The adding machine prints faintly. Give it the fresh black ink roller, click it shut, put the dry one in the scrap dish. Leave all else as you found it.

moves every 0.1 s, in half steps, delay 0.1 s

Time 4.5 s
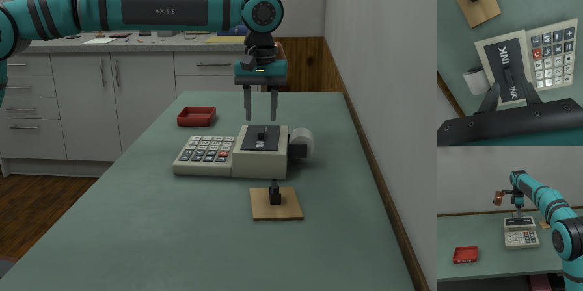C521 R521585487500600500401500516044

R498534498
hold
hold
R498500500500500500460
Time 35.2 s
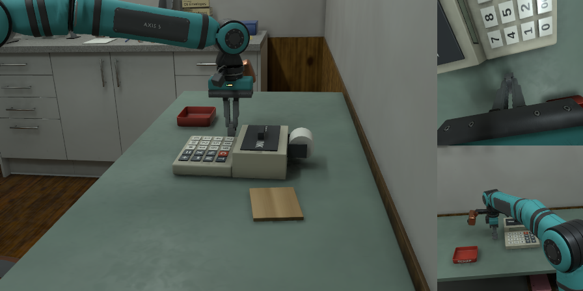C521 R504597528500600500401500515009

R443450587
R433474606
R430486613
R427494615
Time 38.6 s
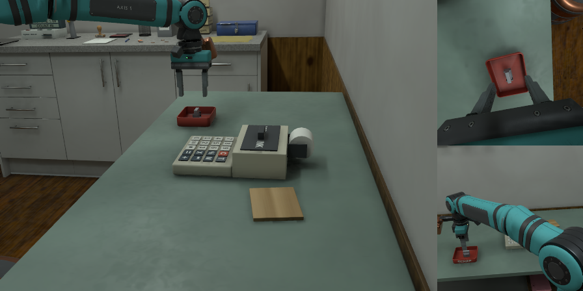C521 R476585568500600500401500516069

R464424481
R477454489
hold
hold
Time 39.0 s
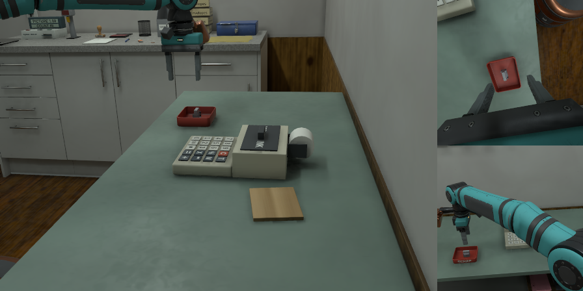C521 R471574565500600500401500516069

R496496497
hold
hold
hold
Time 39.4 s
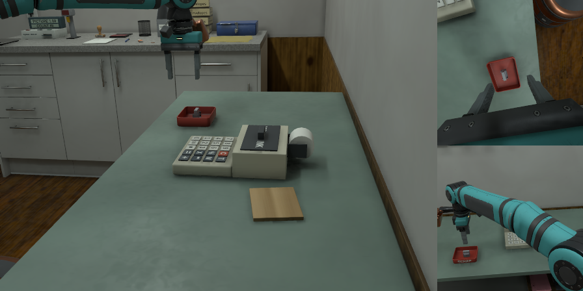C521 R471574565500600500401500516069

hold
hold
hold
hold
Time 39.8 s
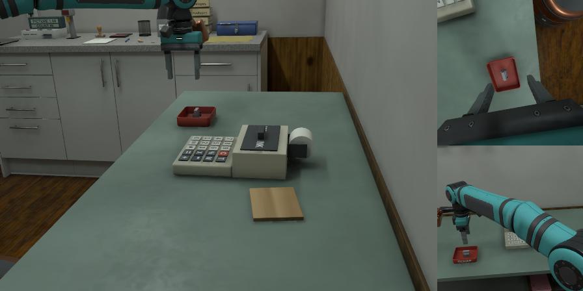C521 R471574565500600500401500516069

done
